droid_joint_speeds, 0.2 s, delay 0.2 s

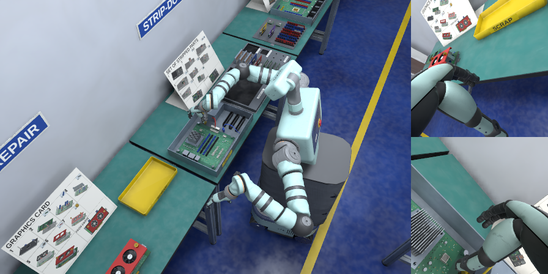R joints 110 25 -70 82 96 -116 126, 588 60 128, 0 -1 -100, 99 -17 1, 66, tips 12 0 105, 18 78 105, 3 78 105. L joints -44 68 72 138 100 -96 78, 319 489 113, 0 0 -100, -87 -50 0, 81, tips 13 10 103, 18 -89 104, 3 -90 105. Torso joints 143. Base. Camera 81 1096 1511, 24 -54 -80, -94 -33 -6

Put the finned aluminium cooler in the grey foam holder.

[-0.12, -0.33, -0.10, -0.32, -0.27, 0.22, -0.06, 0.19, 0.000, 0.000, 0.000, 0.000, 0.000, 0.000, 0.000, 0.000, 0.000, 0.00, 0.01, 0.01, 0.01, 0.00, -0.01, 0.02, 0.00, 0.000, 0.000, 0.000, 0.000, 0.000, 0.000, 0.000, 0.000, 0.000, 0.000, 0.000, 0.000, 0.00]
